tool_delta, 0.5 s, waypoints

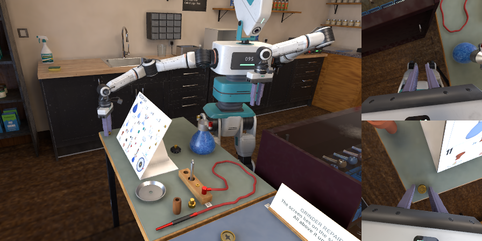R -409 672 1268, 0 100 0, -5 0 -100, 45. L 414 435 1205, 0 100 0, -94 0 -33, 24. Base. Camera 687, 1 42 91, 100 -3 0

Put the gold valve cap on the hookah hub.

R500500500500500500479 L500500500 B500500500
